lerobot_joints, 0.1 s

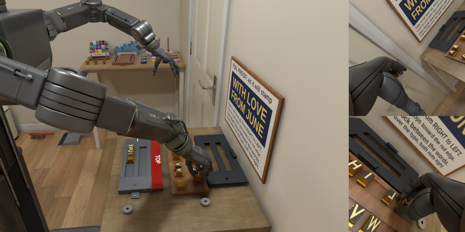R joints 87 37 -122 89 41 -42 85, 596 -188 42, 0 0 -100, 100 0 0, 12, tips 13 26 104, 20 49 105, 4 52 105, -8 33 52, -17 33 46. L joints 113 66 -122 113 70 -45 42, 529 264 213, 0 0 -100, -97 26 0, 81, tips 13 10 103, 18 -89 104, 3 -90 105, -11 -90 102, -24 -88 86. Torso joints 856. Base. Camera 462 -766 555, 9 88 -47, 99 -11 0
{"right_j1.pos": 86.7, "right_j2.pos": 37.2, "right_j3.pos": -122.2, "right_j4.pos": 88.7, "right_j5.pos": 41.1, "right_j6.pos": -41.6, "right_j7.pos": 85.3, "right_grip.pos": 15, "right_thumb_x.pos": 13.4, "right_thumb_y.pos": 26.2, "right_thumb_z.pos": 103.7, "right_index_x.pos": 20.1, "right_index_y.pos": 49.3, "right_index_z.pos": 104.5, "right_middle_x.pos": 4.4, "right_middle_y.pos": 52.2, "right_middle_z.pos": 104.8, "right_ring_x.pos": -8.2, "right_ring_y.pos": 33.3, "right_ring_z.pos": 51.5, "right_little_x.pos": -17.3, "right_little_y.pos": 33.4, "right_little_z.pos": 46.5, "left_j1.pos": 112.7, "left_j2.pos": 65.6, "left_j3.pos": -122.2, "left_j4.pos": 113.4, "left_j5.pos": 69.6, "left_j6.pos": -45.4, "left_j7.pos": 42.2, "left_grip.pos": 100, "left_thumb_x.pos": 12.6, "left_thumb_y.pos": 10.3, "left_thumb_z.pos": 103.3, "left_index_x.pos": 17.7, "left_index_y.pos": -89.0, "left_index_z.pos": 104.3, "left_middle_x.pos": 3.3, "left_middle_y.pos": -89.5, "left_middle_z.pos": 105.2, "left_ring_x.pos": -10.5, "left_ring_y.pos": -90.1, "left_ring_z.pos": 102.1, "left_little_x.pos": -23.7, "left_little_y.pos": -87.9, "left_little_z.pos": 85.7, "t1.pos": 855.6, "forward.pos": 0.0, "left.pos": 0.0, "turn_left.pos": 0.0}

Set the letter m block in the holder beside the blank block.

{"right_j1.pos": 89.1, "right_j2.pos": 39.1, "right_j3.pos": -121.6, "right_j4.pos": 94.1, "right_j5.pos": 41.5, "right_j6.pos": -45.0, "right_j7.pos": 85.6, "right_grip.pos": 0, "right_thumb_x.pos": 13.4, "right_thumb_y.pos": 41.2, "right_thumb_z.pos": 98.7, "right_index_x.pos": 18.1, "right_index_y.pos": 43.3, "right_index_z.pos": 102.5, "right_middle_x.pos": 4.4, "right_middle_y.pos": 42.2, "right_middle_z.pos": 100.8, "right_ring_x.pos": -8.2, "right_ring_y.pos": 33.3, "right_ring_z.pos": 49.5, "right_little_x.pos": -17.3, "right_little_y.pos": 33.4, "right_little_z.pos": 44.5, "left_j1.pos": 112.8, "left_j2.pos": 65.7, "left_j3.pos": -122.2, "left_j4.pos": 113.5, "left_j5.pos": 69.5, "left_j6.pos": -45.4, "left_j7.pos": 42.2, "left_grip.pos": 100, "left_thumb_x.pos": 12.6, "left_thumb_y.pos": 10.3, "left_thumb_z.pos": 103.3, "left_index_x.pos": 17.7, "left_index_y.pos": -89.0, "left_index_z.pos": 104.3, "left_middle_x.pos": 3.3, "left_middle_y.pos": -89.5, "left_middle_z.pos": 105.2, "left_ring_x.pos": -10.5, "left_ring_y.pos": -90.1, "left_ring_z.pos": 102.1, "left_little_x.pos": -23.7, "left_little_y.pos": -87.9, "left_little_z.pos": 85.7, "t1.pos": 855.6, "forward.pos": 0.0, "left.pos": 0.0, "turn_left.pos": 0.0}
